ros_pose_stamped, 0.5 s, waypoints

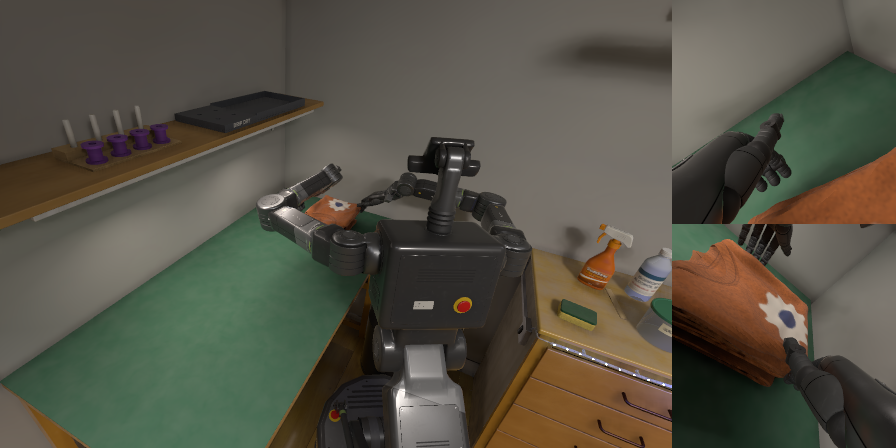R 582 32 70, 11 1 -99, 66 75 8, 0, tips 55 104 75, 21 104 125, 4 106 125, -13 107 122, -32 103 103. L 618 304 74, 10 -6 -99, -49 -87 0, 0, tips 54 -105 74, 21 -78 126, 4 -78 125, -13 -78 121, -35 -90 109. Base. Camera -639 358 776, 84 -12 -52, -9 -99 8
right_pose: {position: {x: 0.5824, y: 0.0316, z: 0.0698}, orientation: {x: 0.352, y: 0.934, z: 0.024, w: 0.051}}
right_gripper: {position: 0.0000}
right_thumb: {thumb_x: 0.0551, thumb_y: 0.1036, thumb_z: 0.0746}
right_index: {index_x: 0.0210, index_y: 0.1043, index_z: 0.1247}
right_middle: {middle_x: 0.0040, middle_y: 0.1063, middle_z: 0.1255}
right_ring: {ring_x: -0.0128, ring_y: 0.1066, ring_z: 0.1218}
right_little: {little_x: -0.0324, little_y: 0.1034, little_z: 0.1029}
left_pose: {position: {x: 0.6176, y: 0.3037, z: 0.0742}, orientation: {x: 0.965, y: -0.254, z: 0.058, w: 0.016}}
left_gripper: {position: 0.0000}
left_thumb: {thumb_x: 0.0540, thumb_y: -0.1045, thumb_z: 0.0743}
left_index: {index_x: 0.0213, index_y: -0.0783, index_z: 0.1258}
left_middle: {middle_x: 0.0041, middle_y: -0.0777, middle_z: 0.1251}
left_ring: {ring_x: -0.0127, ring_y: -0.0785, ring_z: 0.1213}
left_little: {little_x: -0.0349, little_y: -0.0898, little_z: 0.1091}
base: {forward: 0.0000, left: 0.0000, turn_left: 0.000}

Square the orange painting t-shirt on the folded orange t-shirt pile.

right_pose: {position: {x: 0.5855, y: 0.0386, z: 0.0701}, orientation: {x: 0.352, y: 0.934, z: 0.024, w: 0.051}}
right_index: {index_x: 0.0210, index_y: 0.1055, index_z: 0.1246}
right_middle: {middle_x: 0.0040, middle_y: 0.1065, middle_z: 0.1254}
right_ring: {ring_x: -0.0130, ring_y: 0.1071, ring_z: 0.1219}
right_little: {little_x: -0.0324, little_y: 0.1033, little_z: 0.1027}
left_thumb: {thumb_x: 0.0539, thumb_y: -0.1046, thumb_z: 0.0742}
left_index: {index_x: 0.0214, index_y: -0.0781, index_z: 0.1258}
left_middle: {middle_x: 0.0041, middle_y: -0.0775, middle_z: 0.1251}
left_ring: {ring_x: -0.0127, ring_y: -0.0788, ring_z: 0.1215}
left_little: {little_x: -0.0358, little_y: -0.0932, little_z: 0.1073}
